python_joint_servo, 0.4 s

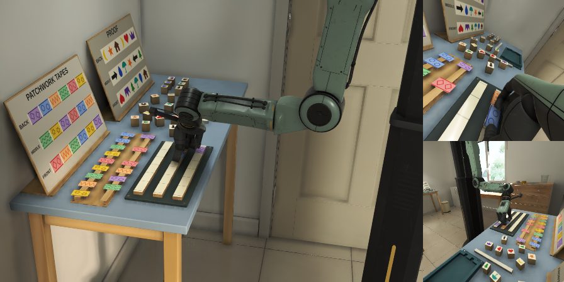R joints -8 -1 90 -37 -77 92, 538 -53 816, 18 4 -98, 24 -97 1, 21, tips 22 27 128, 23 83 130, 8 53 84, -13 49 74. Torso joints 772. Base. Camera -183 1212 1565, 40 -81 -43, -89 -45 3
arm.servo_j([-0.143, -0.015, 1.573, -0.647, -1.350, 1.612])
arm.gripper.move(0.021)
arm.move_thumb(0.022, 0.027, 0.128)
arm.move_index(0.023, 0.083, 0.130)
arm.move_middle(0.008, 0.053, 0.084)
arm.move_ring(-0.013, 0.049, 0.074)
torso.move(0.772)
base.move(0.000, 0.000, 0.000)

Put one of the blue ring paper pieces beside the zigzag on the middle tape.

arm.servo_j([-0.142, -0.015, 1.573, -0.646, -1.349, 1.611])
arm.gripper.move(0.023)
arm.move_thumb(0.022, 0.026, 0.128)
arm.move_index(0.023, 0.084, 0.130)
arm.move_middle(0.008, 0.053, 0.085)
arm.move_ring(-0.013, 0.049, 0.075)
